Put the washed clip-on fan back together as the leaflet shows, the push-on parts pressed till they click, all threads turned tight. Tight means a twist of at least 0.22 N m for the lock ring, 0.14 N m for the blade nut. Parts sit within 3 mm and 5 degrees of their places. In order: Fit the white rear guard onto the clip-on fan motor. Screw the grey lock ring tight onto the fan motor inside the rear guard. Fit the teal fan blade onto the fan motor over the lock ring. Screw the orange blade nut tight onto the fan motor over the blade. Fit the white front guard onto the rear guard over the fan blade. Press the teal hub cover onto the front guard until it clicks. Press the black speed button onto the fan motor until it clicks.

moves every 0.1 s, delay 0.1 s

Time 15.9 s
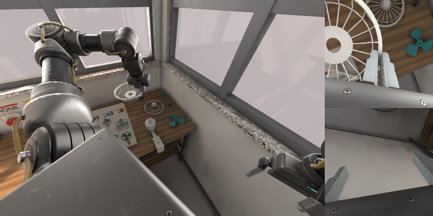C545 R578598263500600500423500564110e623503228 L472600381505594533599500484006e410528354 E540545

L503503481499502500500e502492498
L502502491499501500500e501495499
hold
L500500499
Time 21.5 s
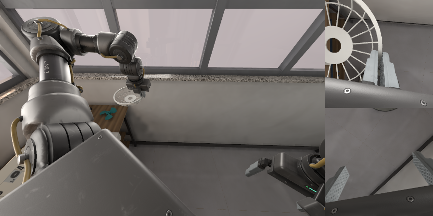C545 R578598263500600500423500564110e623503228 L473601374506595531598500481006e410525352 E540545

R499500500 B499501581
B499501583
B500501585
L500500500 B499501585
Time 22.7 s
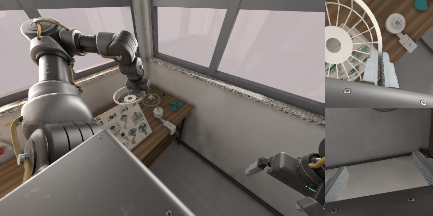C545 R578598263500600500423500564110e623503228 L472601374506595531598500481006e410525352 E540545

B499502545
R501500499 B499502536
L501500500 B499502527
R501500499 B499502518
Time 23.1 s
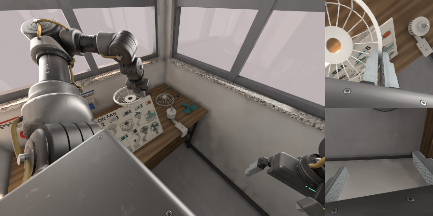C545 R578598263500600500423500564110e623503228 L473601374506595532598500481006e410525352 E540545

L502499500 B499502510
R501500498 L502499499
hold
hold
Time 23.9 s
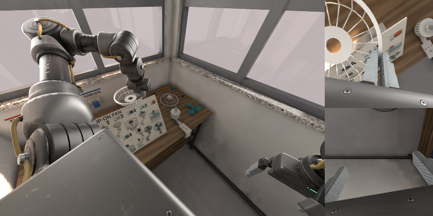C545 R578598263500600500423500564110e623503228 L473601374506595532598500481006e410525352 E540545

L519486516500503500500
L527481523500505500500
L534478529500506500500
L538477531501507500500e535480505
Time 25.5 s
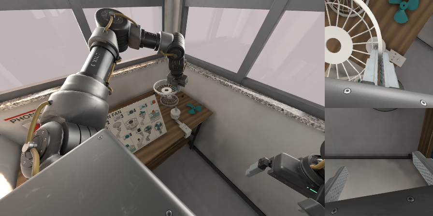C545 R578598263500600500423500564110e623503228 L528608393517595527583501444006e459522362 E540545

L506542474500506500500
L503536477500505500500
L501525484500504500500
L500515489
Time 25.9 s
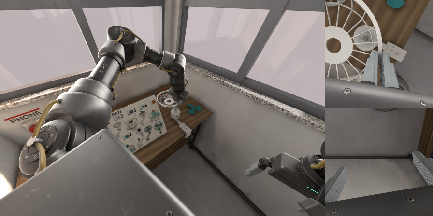C545 R578598263500600500423500564110e623503227 L530626382519595525578501437006e462534365 E540545

L500507494
hold
hold
hold
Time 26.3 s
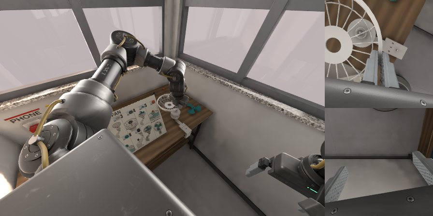C545 R578598263500600500423500564110e623503228 L531630380520595525576501436006e462536366 E540545

hold
L499499500
L498499501
hold
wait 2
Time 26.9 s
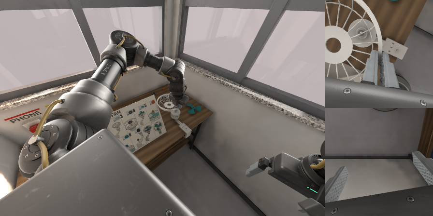C545 R578598263500600500423500564110e623503228 L530630380520595525577501436006e462536366 E540545

L505500499
L512501499
L520503500501500501500
L524505501
L525508501501500501500
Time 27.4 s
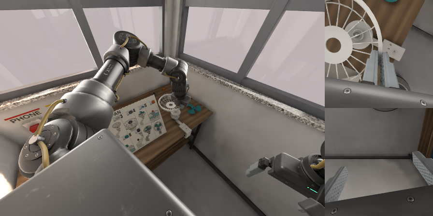C545 R578598263500600500423500564110e623503228 L535631380519595525577501436006e467537366 E540545

L523511500501500501500
L515514500
L506516500501500500500
L501516500
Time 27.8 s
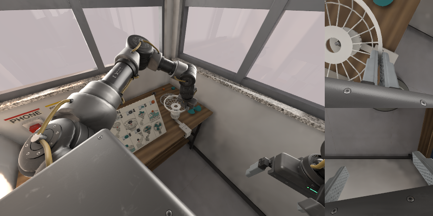C545 R578598263500600500423500564110e623503228 L543635380518595526577503436006e477540364 E540545

L500516500
L500513500
L500511499
L500506500
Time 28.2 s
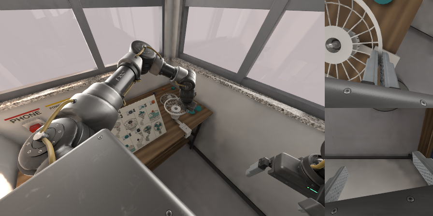C545 R578598263500600500423500564110e623503228 L544642380518595526577503436006e478545365 E540545

hold
hold
hold
L500500499
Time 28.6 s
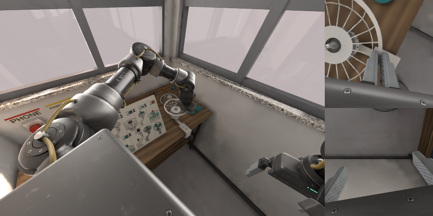C545 R578598263500600500423500564110e623503228 L544643380518595527577503436006e478546365 E540545

L501501499
L501505499
L500509500e506503499
L499512500
L500511500
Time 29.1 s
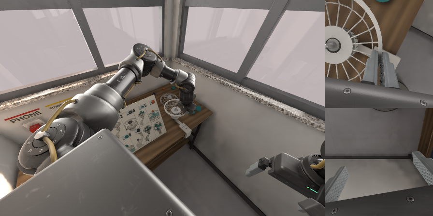C545 R578598263500600500423500564110e623503228 L544645380518595527577504436006e479547365 E540545

L500507500
hold
hold
hold
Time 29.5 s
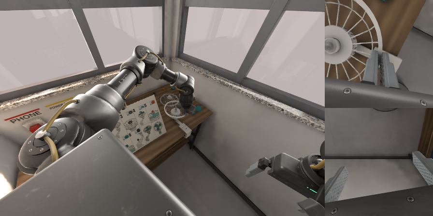C545 R578598263500600500423500564110e623503228 L544649380518595527577503436006e480549365 E540545

hold
L500500500500500500518
hold
hold
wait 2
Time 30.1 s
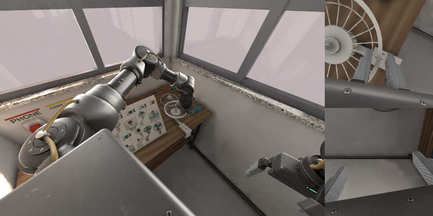C545 R578598263500600500423500564110e623503228 L544649380518595527577503436024e480549365 E540545

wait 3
L500493499
L499486500
L497477503500499500500
L493472508501498500500
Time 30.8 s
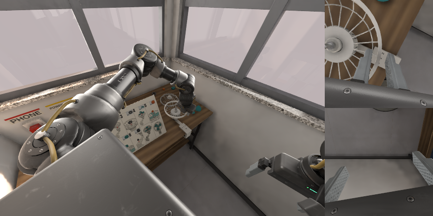C545 R578598263500600500423500564110e623503228 L543645380518595527577503436024e479547364 E540545

L485470520501496499500
L475474531501494499500
L467480538501492499500
L463487541501491499533
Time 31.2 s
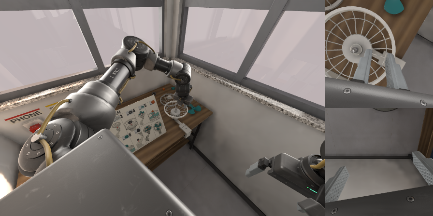C545 R578598263500600500423500564110e623503228 L536634390517594529581503441024e472541366 E540545

L462492541502491498500
L461496541502490498500e465509504
L459500540502490498500e467510503
L457504539502490499500
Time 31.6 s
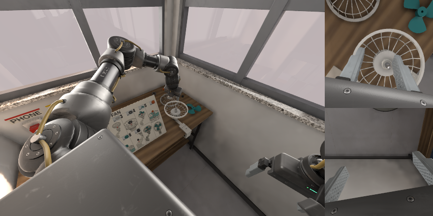C545 R578598263500600500423500564110e623503228 L521631406516593533588502452055e458541367 E540545

L457506537503490499500
L456509535503489498500
L455512533503489498500
L455515531503489499500
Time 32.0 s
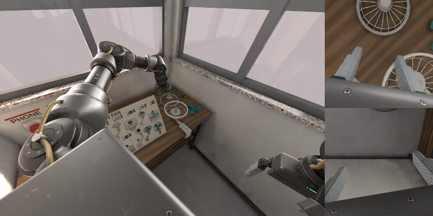C545 R578599263500600500423500564110e623503228 L503634421513592538594501466057e446545368 E540545

L455518528503489499500e478517498
L454520526503489499500e479519498
L453523523503490499500
L454526520503491499500
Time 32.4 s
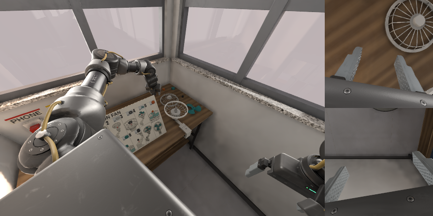C545 R578599263500600500423500564110e623503228 L484642433508590543598501481057e437552367 E540545

L454529516502491499500
L455530512502492499500
L460529508502493500500
L466526504502494500500
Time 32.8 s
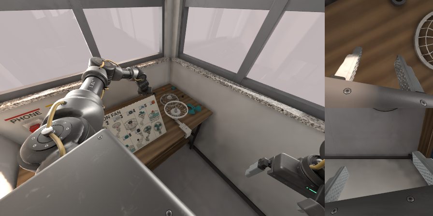C545 R578599263500600500423500564110e623504228 L466654439503589546600500493057e431560366 E540545

L476519502
L484512500501498500500
L494505500
hold
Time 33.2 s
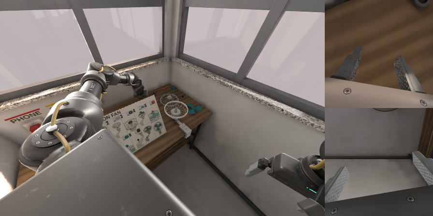C545 R578599263500600500423500564110e623504228 L457661440501588548600500498057e427565364 E540545

hold
hold
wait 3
L501500499
hold
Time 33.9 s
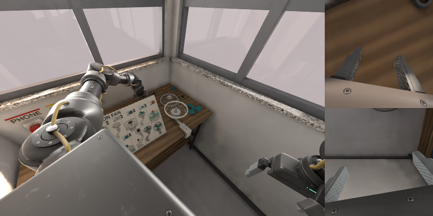C545 R578599263500600500423500564110e623504228 L457661440501588548600500498057e427565364 E540545

hold
hold
B504500498
B514500493
B529500485
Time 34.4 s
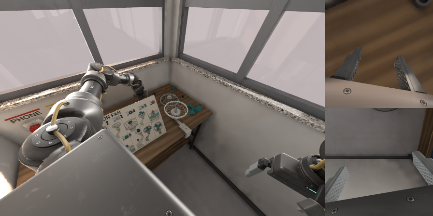C545 R578599263500600500423500564110e624504228 L457661440501588548600500498057e427565365 E540545

B543499477
L505503504 B554498471
R505502503 B559498468
R503501500 B560498470
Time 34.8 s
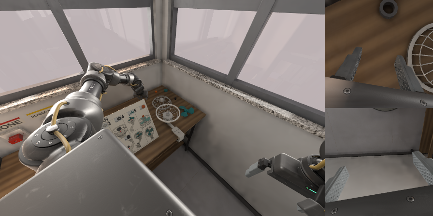C545 R579598263500600500423500564110e624504228 L458661440501588548600500498057e428565365 E540545

B556498473
B548499476
B537499482
R498499499 L498499498 B522500489
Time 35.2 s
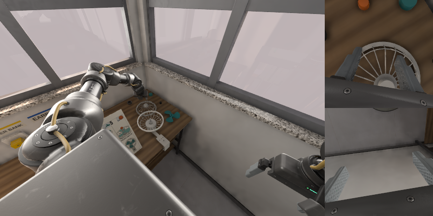C545 R578599262500600500423500564110e623503227 L457661440501588548600500498057e427565364 E540545

B508500499
L496497497 B500500516
B499500535
R497499499 L496499499 B500500551
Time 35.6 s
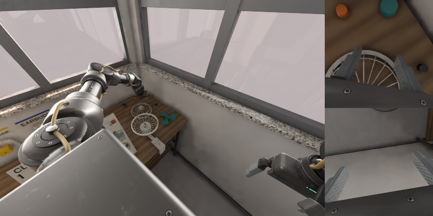C545 R578599263500600500423500564110e622504228 L457661440501588548600501498057e426565364 E540545

L498503502 B500500558
B500500555
R500500501 L500500500 B500500543
B500500524
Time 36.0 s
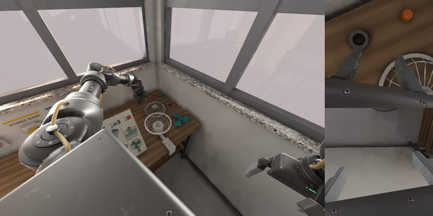C545 R578599262500600500423500564110e623503227 L456662440501588548600500498057e427565363 E540545

R501499496 L502497498
L505498499
hold
hold
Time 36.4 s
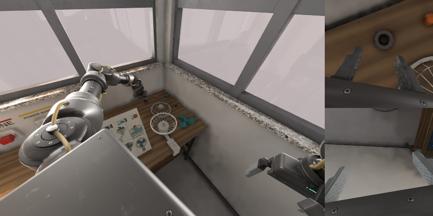C545 R578598263500600500423500564110e624504228 L457661440501588548600500498057e427565365 E540545

hold
L498500500
hold
hold
